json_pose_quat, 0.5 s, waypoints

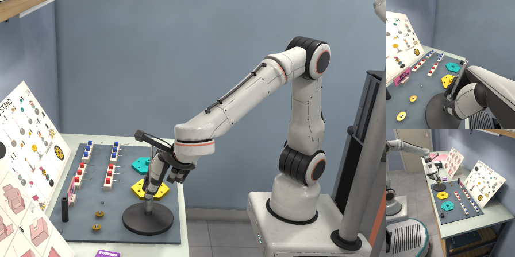R 531 144 108, 33 -6 -94, -13 -99 2, 12, tips 21 50 177, 34 82 178, 8 84 177, -14 61 80, -31 59 73. Base. Camera 543 1111 721, -11 -91 -40, -99 8 9
{"arm": {"position": [0.531, 0.144, 0.108], "rotation": [0.021, 0.983, -0.060, 0.172], "gripper": 0.012, "thumb": [0.021, 0.050, 0.177], "index": [0.034, 0.082, 0.178], "middle": [0.008, 0.084, 0.177], "ring": [-0.014, 0.061, 0.080], "little": [-0.031, 0.059, 0.073]}, "base": [0.000, 0.000, 0.000]}

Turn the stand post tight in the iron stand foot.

{"arm": {"position": [0.532, 0.144, 0.108], "rotation": [0.077, 0.902, -0.399, 0.146], "gripper": 0.000, "thumb": [0.023, 0.066, 0.172], "index": [0.033, 0.075, 0.176], "middle": [0.008, 0.076, 0.174], "ring": [-0.014, 0.061, 0.079], "little": [-0.030, 0.059, 0.073]}}
